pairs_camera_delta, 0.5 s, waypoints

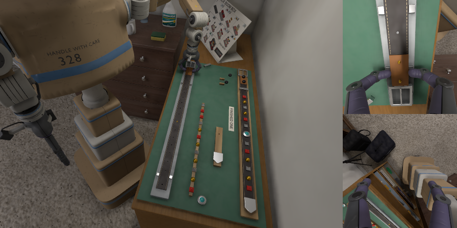R -358 95 613, -4 65 76, -64 -60 48, 126, tips 0 -74 146, 0 74 147. L 106 -254 1179, -4 65 76, -98 -18 10, 34, tips 0 25 129, 0 -25 130. Base. Camera 757, 4 -65 -76

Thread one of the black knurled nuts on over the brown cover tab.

R: position x=+0 y=+0 z=+0 index index_x=+0 index_y=+0 index_z=+0 | L: position x=+0 y=+0 z=+0 grip=+11 thumb thumb_x=+0 thumb_y=+6 thumb_z=+1 index index_x=+0 index_y=-5 index_z=+1 | base forward=+0 left=+0 turn_left=+0.0
